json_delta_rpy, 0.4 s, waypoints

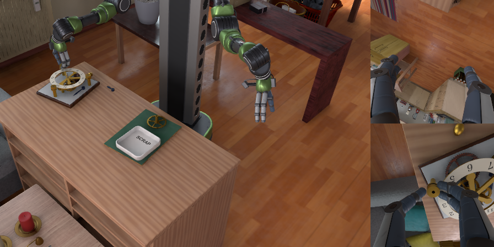R 476 -369 884, 1 0 -100, 30 95 0, 22, tips 0 -21 146, 12 18 147, -12 19 147. L 532 686 1057, 33 34 -88, -94 6 -33, 126, tips 0 75 145, 12 -74 147, -12 -74 147. Base. Camera 1766 920 2073, -68 -31 -67, -46 89 4

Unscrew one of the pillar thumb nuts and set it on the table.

{"right": {"position": {"x": 0.0, "y": -0.2, "z": -0.1}, "rotation": {"roll": 0.1, "pitch": 0.5, "yaw": -3.4}, "grip": 0.02, "thumb": {"thumb_x": 0.0, "thumb_y": 14.3, "thumb_z": -5.4}, "index": {"index_x": 0.0, "index_y": -11.6, "index_z": -4.2}, "middle": {"middle_x": 0.0, "middle_y": -11.3, "middle_z": -3.8}}, "left": {"position": {"x": -0.2, "y": 0.0, "z": 0.0}, "rotation": {"roll": -0.1, "pitch": 0.0, "yaw": 0.0}}}
